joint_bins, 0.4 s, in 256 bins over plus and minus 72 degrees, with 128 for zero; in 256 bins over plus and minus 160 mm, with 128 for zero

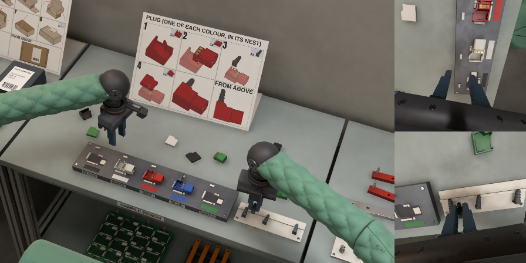R joints 114 51 -108 115 104 -84 57, 694 -221 52, 0 1 -100, 8 -100 -1, 11. L joints 100 50 -86 107 100 -99 -42, 738 231 105, 0 0 -100, -98 18 0, 36. Torso joints 463. Base. Camera -426 -401 1532, 65 21 -73, 36 -93 5

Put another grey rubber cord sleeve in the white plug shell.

130 112 132 122 135 128 140 0 126 132 128 111 123 127 88 113 127 128 128 128
